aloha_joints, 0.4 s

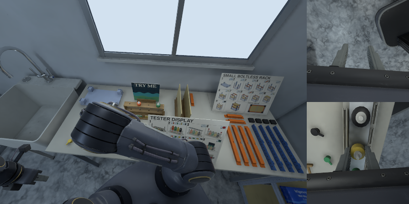R joints -66 67 -39 91 28 48 132, 406 102 131, 0 0 -100, -93 36 0, 29. L joints 35 9 1 122 -27 40 -46, 298 401 183, 0 0 -100, -50 -86 0, 40. Torso joints 592. Base. Head -25 52. Camera 40 -29 798, 56 -26 -79, -42 -91 0
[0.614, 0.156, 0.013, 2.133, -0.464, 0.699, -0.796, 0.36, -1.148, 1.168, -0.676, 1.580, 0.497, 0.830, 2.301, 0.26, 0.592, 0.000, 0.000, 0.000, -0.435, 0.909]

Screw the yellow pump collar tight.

[0.614, 0.156, 0.013, 2.133, -0.463, 0.699, -0.795, 0.36, -1.141, 1.170, -0.675, 1.574, 0.497, 0.837, 2.303, 0.38, 0.591, 0.000, 0.000, 0.000, -0.433, 0.909]
